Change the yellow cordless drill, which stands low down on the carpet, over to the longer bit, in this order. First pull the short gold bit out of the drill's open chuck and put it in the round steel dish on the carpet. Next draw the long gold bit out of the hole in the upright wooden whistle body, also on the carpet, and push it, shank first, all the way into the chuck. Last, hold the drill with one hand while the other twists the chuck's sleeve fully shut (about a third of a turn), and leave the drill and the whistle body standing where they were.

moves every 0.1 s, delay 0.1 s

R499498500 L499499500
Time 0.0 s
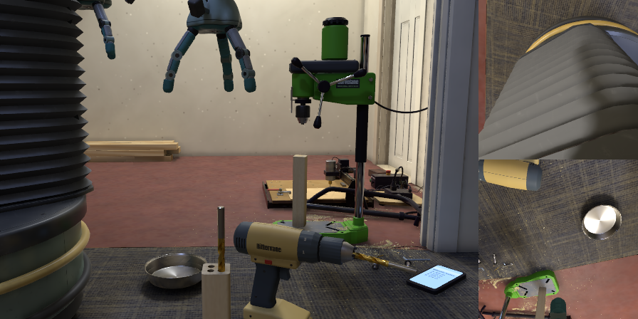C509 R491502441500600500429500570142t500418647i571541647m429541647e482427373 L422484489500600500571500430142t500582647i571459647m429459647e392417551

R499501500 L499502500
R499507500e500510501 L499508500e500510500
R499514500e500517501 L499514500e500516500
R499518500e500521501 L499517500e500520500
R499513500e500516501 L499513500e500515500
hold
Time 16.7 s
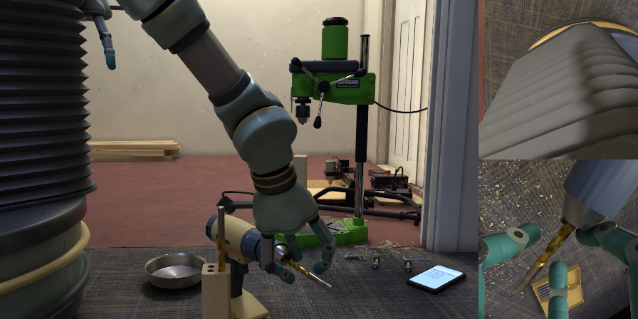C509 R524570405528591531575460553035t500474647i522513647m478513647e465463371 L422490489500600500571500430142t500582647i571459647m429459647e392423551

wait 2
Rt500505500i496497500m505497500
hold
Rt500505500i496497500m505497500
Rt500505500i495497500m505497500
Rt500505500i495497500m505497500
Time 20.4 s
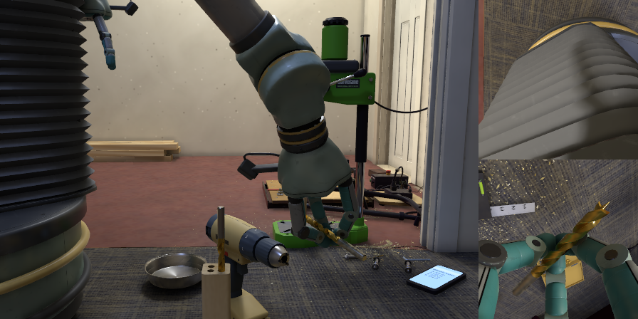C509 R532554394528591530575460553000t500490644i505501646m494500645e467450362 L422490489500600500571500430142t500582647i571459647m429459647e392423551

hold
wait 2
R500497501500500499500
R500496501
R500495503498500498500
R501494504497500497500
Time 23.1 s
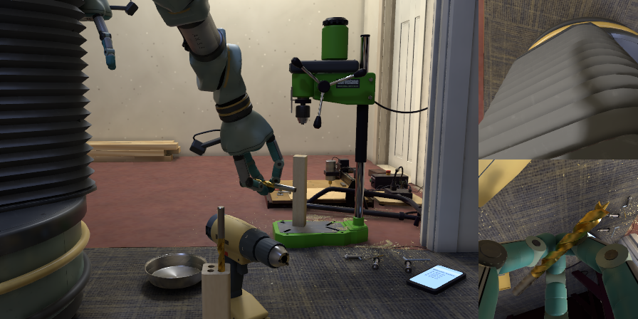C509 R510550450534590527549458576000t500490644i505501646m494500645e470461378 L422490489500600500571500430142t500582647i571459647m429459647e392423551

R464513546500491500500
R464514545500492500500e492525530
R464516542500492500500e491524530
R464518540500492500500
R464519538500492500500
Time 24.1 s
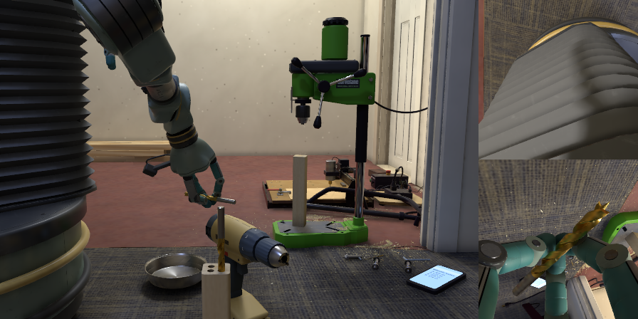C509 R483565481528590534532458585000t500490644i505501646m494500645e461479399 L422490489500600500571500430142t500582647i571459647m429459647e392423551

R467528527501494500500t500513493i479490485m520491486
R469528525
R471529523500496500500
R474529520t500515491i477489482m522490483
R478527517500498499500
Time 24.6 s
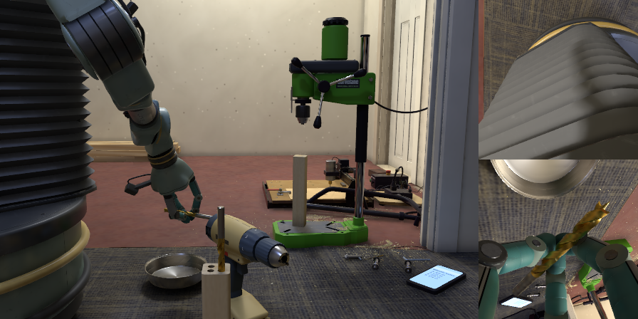C509 R469578492525590536525458587000t500490645i505501646m494500645e450488413 L422490489500600500571500430142t500582647i571459647m429459647e392423551

R482524513
R485520510
R488516507
R491512505
R494507503
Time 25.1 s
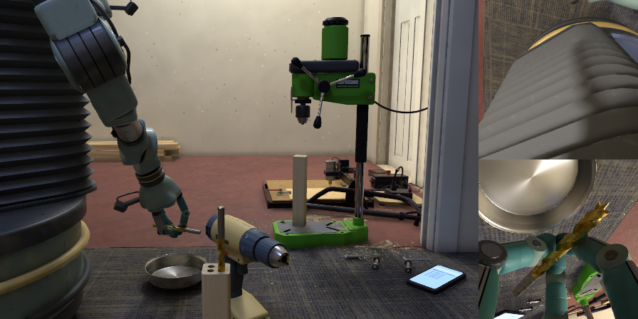C509 R462587497525590537524457587000t500491644i505501646m494500645e443491420 L422490489500600500571500430142t500582647i571459647m429459647e392423551

R497504502
Re502498506
R500499500
hold
hold
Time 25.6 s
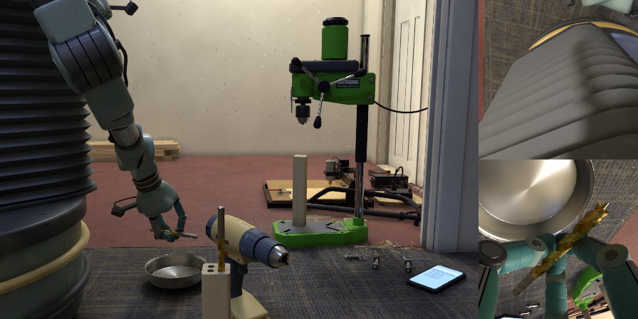C509 R461590498525590537524457587000t500491644i505501646m494500645e442491423 L422490489500600500571500430142t500582647i571459647m429459647e392423551

hold
hold
Re507496505
Re512493507
Re515491509
Re514491509
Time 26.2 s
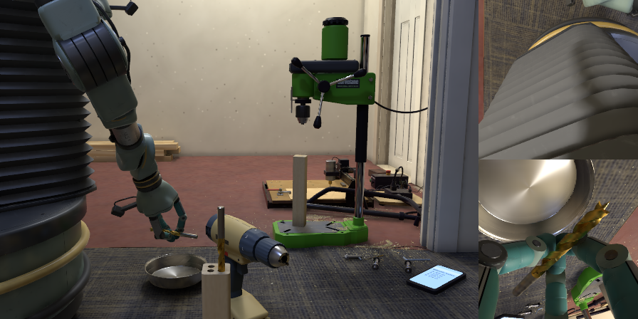C509 R461589498525589537524457587000t500491644i505501646m494500645e444490423 L422490489500600500571500430142t500582647i571459647m429459647e392423551

R500499500
R500501500
R501504499e502498509
R501509500e498500512
R502513500499499500500e494501516
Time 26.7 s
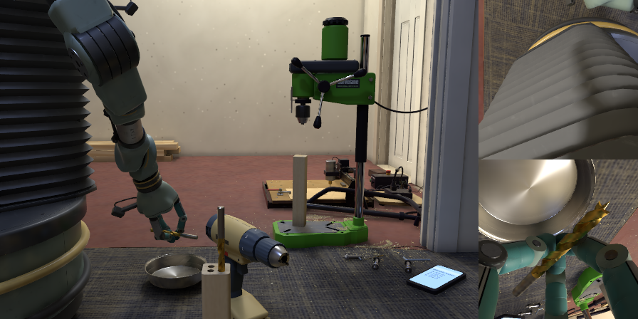C509 R461591498525589537524457587000t500491644i505501646m494500645e447488427 L422490489500600500571500430142t500582647i571459647m429459647e392423551

R502517501
R502519501
R502520500
R501518500500500501500
R501515499
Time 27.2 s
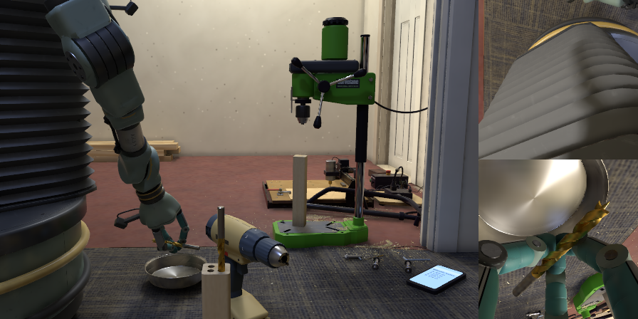C509 R462598498525590536524458588000t500491644i505501646m494500645e441490436 L422490489500600500571500430142t500582647i571459647m429459647e392423551

R501510500
R500506500
R500503500
R500500500500500499500
hold
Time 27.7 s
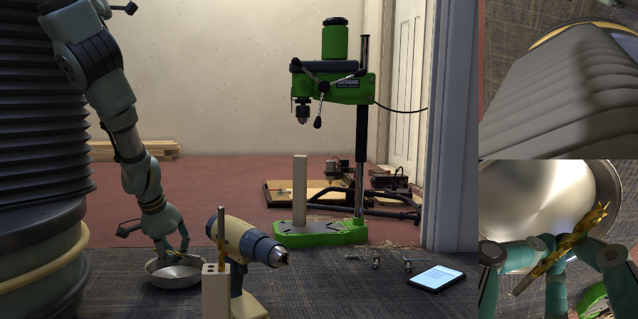C509 R462603498524590536524458588000t500491644i505501646m494500645e435490443 L422490489500600500571500430142t500582647i571459647m429459647e392423551

hold
hold
hold
Rt500513492i479490484m520491485
Rt500504497i490496492m509498493
Rt500492501i507506499m493507500
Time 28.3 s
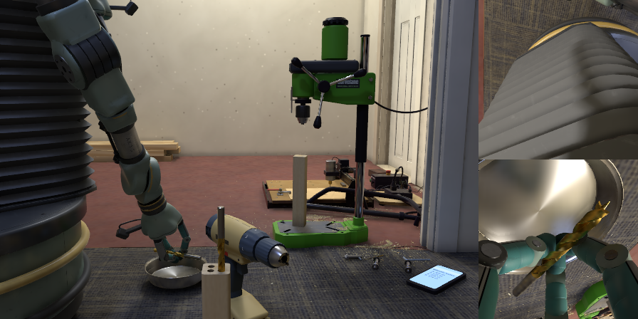C509 R463603498525590536523458588000t500491644i505501646m494500645e435490443 L422490489500600500571500430142t500582647i571459647m429459647e392423551

Rt500486502i516511501m485511501
Rm486510502
Rt500491502
Rt500497501
Rt500499500
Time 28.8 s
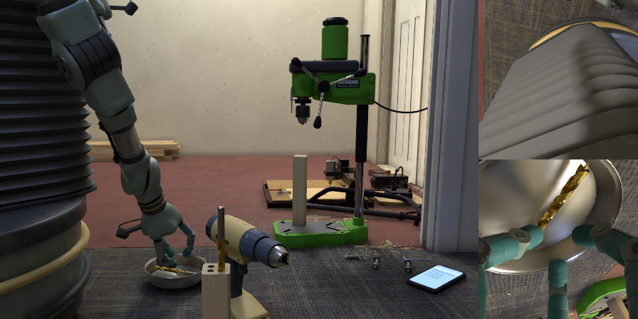C509 R463603498524590536523458588031t500475647i520511646m480511646e435490443 L422490489500600500571500430142t500582647i571459647m429459647e392423551

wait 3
R501495494499499500500t500502499i498499499m502499499
R503491487498497500500t500505498i493496497m507497497
R506484476496494499500t500502499i497499499m503499499e541493458
R509477467495492499500t500505498i493496497m507496497e548488450
R511470457493489499500t500498502i503502502m497502502
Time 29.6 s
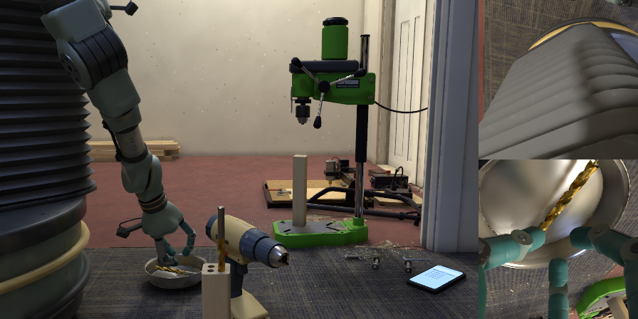C509 R464601495524591535521460589023t500479645i517509645m483510645e441489436 L422490489500600500571500430142t500582647i571459647m429459647e392423551

R514464448492487499500m496502502
R515460443491485499500t500497502
R515458440491484500500
R516457440491484500500
R516458439491483500500e542453455
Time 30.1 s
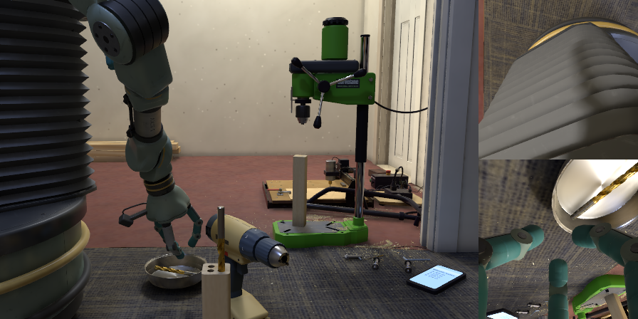C509 R470586473519594528502471596029t500477647i519511647m480511646e466476408 L422490489500600500571500430142t500582647i571459647m429459647e392423551

R517458439491483500500
R516458439491483500500
R516458439491484501500
R516458439491484501500
R517458439492483502500
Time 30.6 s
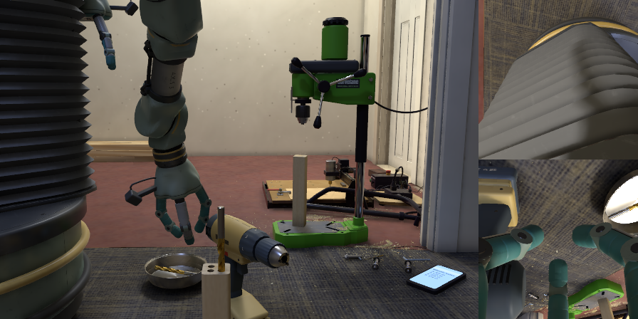C509 R477571451515597521481482596029t500477647i519511647m480511646e477460394 L422490489500600500571500430142t500582647i571459647m429459647e392423551

R517458439492483502500
R517458440492483502500
R517458440492483502500
R516458440493483502500
R516458439493483502500
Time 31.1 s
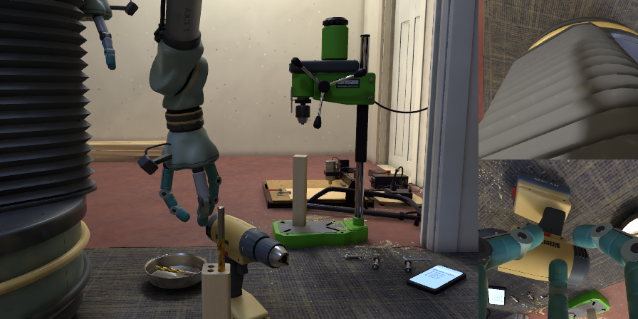C509 R484555426509599513459492591029t500477647i519511647m480511646e483439378 L422490489500600500571500430142t500582647i571459647m429459647e392423551

R517458439493483503500
R517458439493483503500
R516459442493483503500
R514462446494484503500
R511468456495487503500
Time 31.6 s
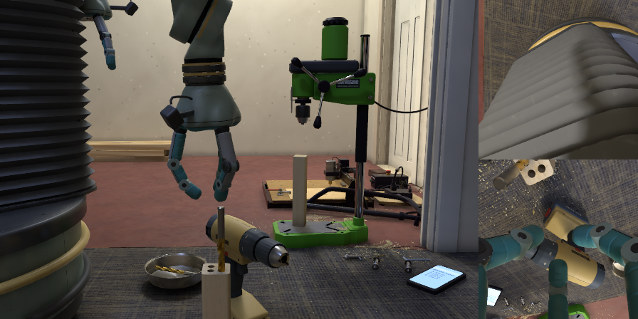C509 R492538401503600505440498580029t500477647i519511647m480511646e478421361 L422490489500600500571500430142t500582647i571459647m429459647e392423551

R508476467497490503500
R505484479498493502500
hold
hold
hold
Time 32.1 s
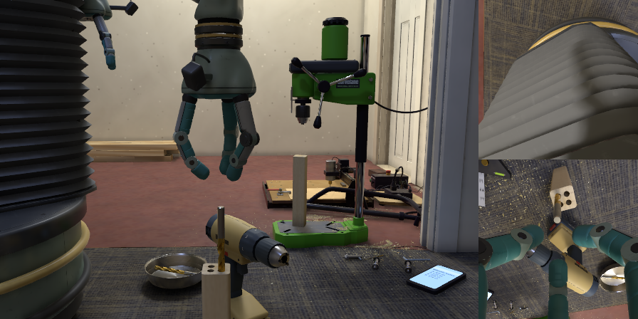C509 R495529388500600500429500571029t500477647i519511647m480511646e471415351 L422490489500600500571500430142t500582647i571459647m429459647e392423551

hold
R499499500
R499502500
R499507500
R499515499
R498522499
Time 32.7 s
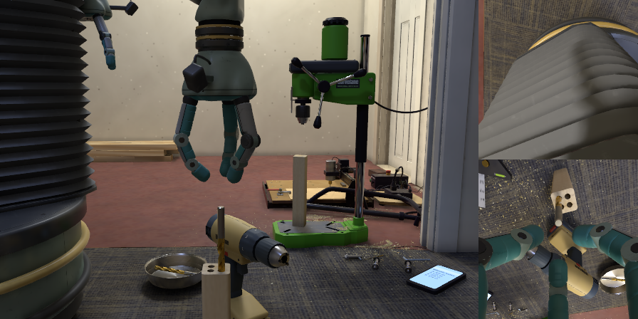C509 R495531387500600500429500570029t500477647i519511647m480511646e471415352 L422490489500600500571500430142t500582647i571459647m429459647e392423551

R498526499
R499526500500500499500
R499524500
R499522500
R499519500
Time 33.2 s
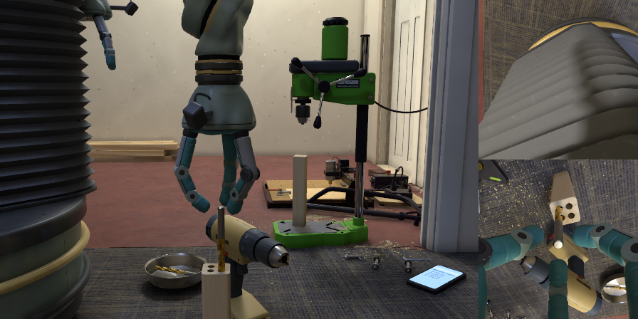C509 R495541387500600500429500570029t500477647i519511647m480511646e476420358 L422490489500600500571500430142t500582647i571459647m429459647e392423551

R500517500
R499513500
R499509500
hold
hold
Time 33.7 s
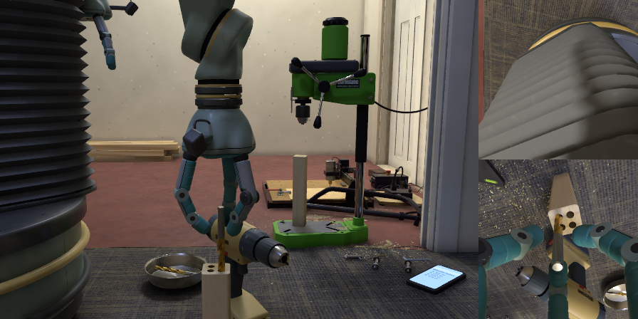C509 R495548387500600500429500570029t500477647i519511647m480511646e479424363 L422490489500600500571500430142t500582647i571459647m429459647e392423551

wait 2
Rt500506500i496498500m504498500 Lt500492500i493504500m507504500
Lt500488500i489506500m511506500
Rt500506500i495497500m504498500 Lt500489500i490506500m510506500
Rt500506500i495497500m504498500 Lt500491500i491505500m509505500
Rt500506500i495497500m504498500 Lt500494500i490506500m510506500
